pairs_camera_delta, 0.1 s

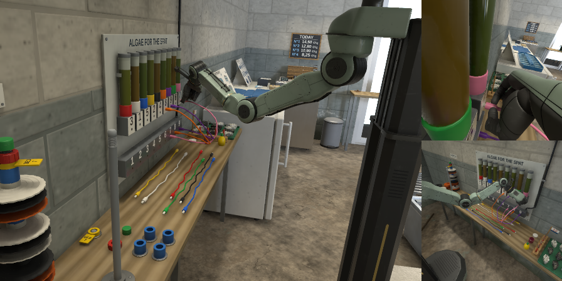R -143 -200 1757, -47 77 44, 30 -33 89, 0, tips 21 47 128, 24 74 131, 8 54 76, -14 51 68. Camera 1400, 5 -95 -31

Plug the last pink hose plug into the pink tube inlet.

position x=-12 y=-2 z=+1 rotation rx=+1.2 ry=+0.9 rz=+3.8 thumb thumb_x=+6 thumb_y=+22 thumb_z=-14 index index_x=+5 index_y=-23 index_z=-14 middle middle_x=+0 middle_y=+0 middle_z=+0 ring ring_x=+0 ring_y=+0 ring_z=-1
